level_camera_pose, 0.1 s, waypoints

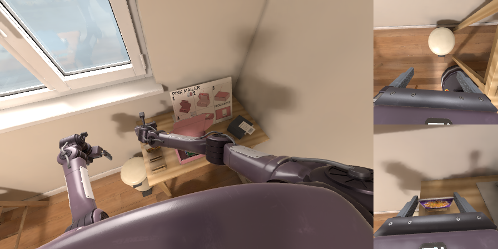R -252 679 471, -28 65 71, 93 0 36, 89. L -485 718 257, 0 100 0, 97 0 24, 110. Base. Head -14 55. Camera 792, 0 82 57, 100 0 0
R437670368472565571593500536089 L379680314500600500597500524110 B500500500 E500500

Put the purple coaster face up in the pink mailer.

R437658367472565571593500536087 E502499
